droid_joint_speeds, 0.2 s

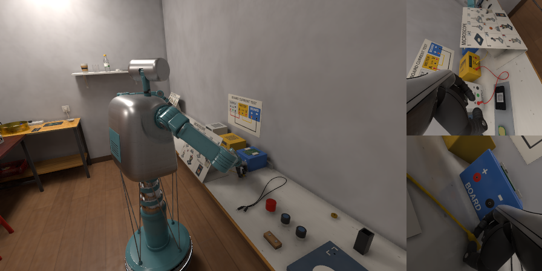R joints 37 58 -63 100 15 -46 49, 492 -336 -4, 8 -19 -98, 98 18 5, 1, tips 18 34 106, 19 57 107, 7 44 69. L joints 94 88 -88 105 115 -55 -70, 458 401 254, 32 10 -94, -29 96 0, 9, tips 18 -30 106, 18 -64 108, 6 -44 74. Torso joints 307. Base. Camera -366 -1021 698, 58 73 -36, 78 -63 -4

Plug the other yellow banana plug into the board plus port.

[0.00, 0.01, 0.00, 0.01, 0.00, 0.00, 0.00, 1.00, -0.001, 0.007, -0.004, 0.000, -0.011, -0.004, 0.000, 0.000, -0.014, 0.00, 0.00, 0.00, 0.00, 0.00, 0.00, 0.00, 0.91, 0.000, 0.000, 0.000, 0.000, 0.000, 0.000, 0.000, 0.000, 0.000, 0.000, 0.000, 0.000, 0.00]
